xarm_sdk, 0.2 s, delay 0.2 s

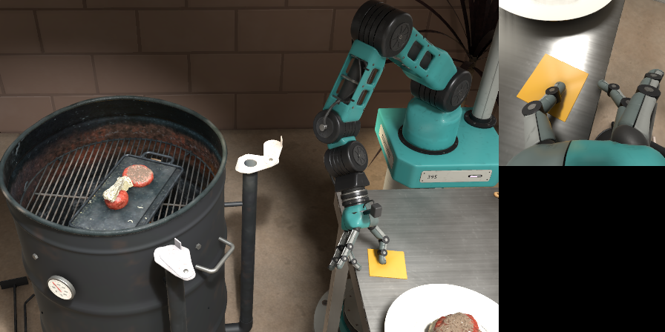R 485 -258 917, 71 18 -68, 34 -93 10, 45, tips 0 -31 122, 19 85 110, 0 29 123, -19 83 111. Camera 1424 -590 1939, -78 6 -62, 5 100 2
arm.set_servo_cartesian([484.8, -258.3, 917.1, 171.6, -46.2, 26.1])
arm.set_gripper_position(362)
arm.move_thumb(0.0, -31.3, 121.7)
arm.move_index(19.3, 84.8, 109.8)
arm.move_middle(0.0, 28.6, 123.1)
arm.move_ring(-19.3, 83.0, 111.3)

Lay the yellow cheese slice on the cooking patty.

arm.set_servo_cartesian([478.5, -288.9, 909.6, 188.0, -46.4, 3.3])
arm.set_gripper_position(356)
arm.move_thumb(0.0, -30.6, 121.8)
arm.move_index(19.3, 87.0, 107.7)
arm.move_middle(0.0, 28.3, 123.4)
arm.move_ring(-19.3, 85.9, 108.5)
